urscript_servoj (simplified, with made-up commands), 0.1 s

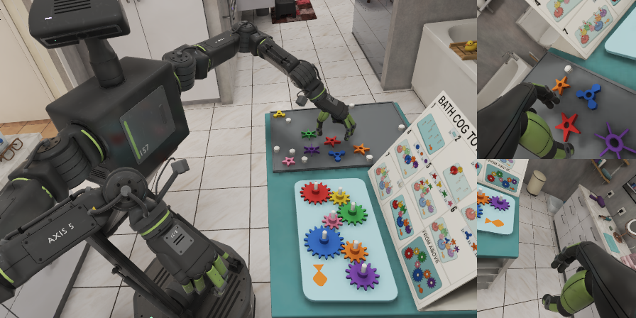R joints 98 72 -83 133 68 -86 68, 411 -266 182, -1 0 -100, 99 -13 -1, 45, tips 15 17 124, 24 76 125, 7 77 125, -10 40 66, -22 39 59. L joints 71 83 -83 112 56 -53 48, 463 404 43, -1 0 -100, -99 -12 1, 70, tips 15 -4 124, 24 -89 125, 6 -89 125, -9 -40 66, -21 -39 59. Torso joints 400. Base. Camera 685 -500 738, -43 64 -64, 88 46 -12
right: servoj([1.7175, 1.2584, -1.4488, 2.3287, 1.1876, -1.4936, 1.1913])
right: rq_move(136)
right: set_thumb([0.015, 0.017, 0.124])
right: set_index([0.024, 0.076, 0.125])
right: set_middle([0.007, 0.077, 0.125])
right: set_ring([-0.010, 0.040, 0.066])
right: set_little([-0.022, 0.039, 0.059])
left: servoj([1.2458, 1.4435, -1.4498, 1.9574, 0.9821, -0.9212, 0.8407])
left: rq_move(69)
left: set_thumb([0.015, -0.004, 0.124])
left: set_index([0.024, -0.089, 0.125])
left: set_middle([0.006, -0.089, 0.125])
left: set_ring([-0.009, -0.040, 0.066])
left: set_little([-0.021, -0.039, 0.059])
set_torso([0.400])
set_base([0.000, 0.000, 0.0000])

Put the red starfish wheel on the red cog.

right: rq_move(135)
right: set_thumb([0.015, 0.016, 0.124])
right: set_index([0.024, 0.077, 0.125])
left: servoj([1.2470, 1.4384, -1.4478, 1.9618, 0.9783, -0.9289, 0.8483])
left: set_thumb([0.015, -0.004, 0.125])
left: set_index([0.024, -0.090, 0.125])
left: set_ring([-0.010, -0.040, 0.066])
